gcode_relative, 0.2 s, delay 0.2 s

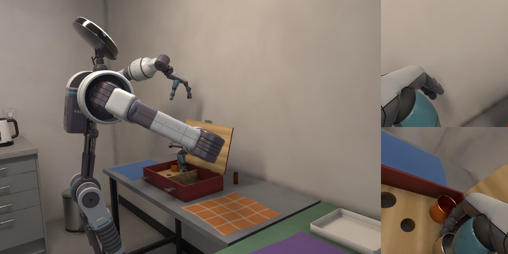R 475 15 898, 1 -2 -100, 32 95 -2, 42, tips 20 26 153, 30 86 155, 6 90 155. L 607 276 1306, 0 0 -100, -99 -12 0, 119, tips 22 14 152, 30 -130 154, 6 -130 154. Base. Camera -338 -1608 1493, 47 87 -18, 88 -48 -3

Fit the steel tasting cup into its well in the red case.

T1 G91 G1 X0.0 Y0.0 Z0.0 A0.0 B0.0 C0.0 S55.1
T1 M100 (thumb) 0.5 -2.8 -0.2
T1 M100 (index) 0.2 5.0 0.0
T1 M100 (middle) 0.0 2.4 -0.4
